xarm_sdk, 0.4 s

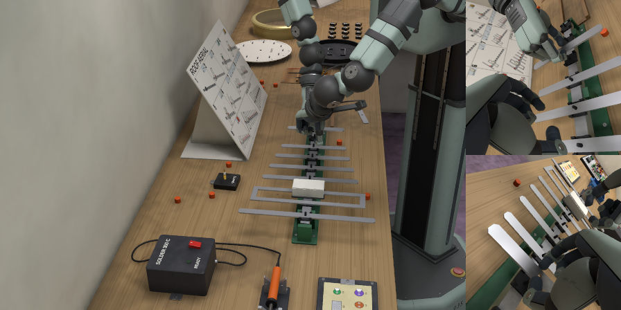R 409 -1 881, -3 1 -100, 67 74 -2, 6, tips 15 26 91, 15 50 92, 6 38 53, -8 36 47. L 504 92 921, -1 0 -100, 22 97 0, 14, tips 14 -21 91, 14 -58 92, 5 -36 62, -8 -34 55. Base. Camera 1346 1050 1638, -46 -73 -51, -83 56 -5
right.set_servo_cartesian([408.9, -0.7, 881.0, -179.0, -1.7, 137.9])
right.set_gripper_position(58)
right.move_thumb(14.5, 26.0, 90.8)
right.move_index(15.3, 50.2, 91.8)
right.move_middle(5.6, 38.1, 52.9)
right.move_ring(-8.3, 36.4, 47.2)
left.set_servo_cartesian([503.9, 91.8, 920.9, -180.0, -0.6, 167.1])
left.set_gripper_position(147)
left.move_thumb(14.0, -20.5, 90.7)
left.move_index(14.2, -57.8, 91.6)
left.move_middle(5.3, -36.4, 62.3)
left.move_ring(-8.5, -34.1, 55.3)
base.move(0.0, 0.0, 0.0)

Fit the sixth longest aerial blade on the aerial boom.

right.set_servo_cartesian([411.2, -4.0, 875.3, -179.0, -1.8, 136.4])
right.set_gripper_position(0)
right.move_thumb(15.3, 31.7, 88.5)
right.move_index(16.1, 45.1, 89.4)
right.move_middle(5.6, 38.1, 52.8)
right.move_ring(-8.3, 36.5, 47.2)
left.set_servo_cartesian([503.7, 91.2, 921.0, -179.9, -0.7, 167.1])
left.set_gripper_position(152)
left.move_thumb(14.0, -20.6, 90.7)
left.move_index(14.1, -58.0, 91.6)
left.move_middle(5.3, -36.5, 61.8)
left.move_ring(-8.4, -34.1, 55.4)
base.move(0.0, 0.1, 0.0)
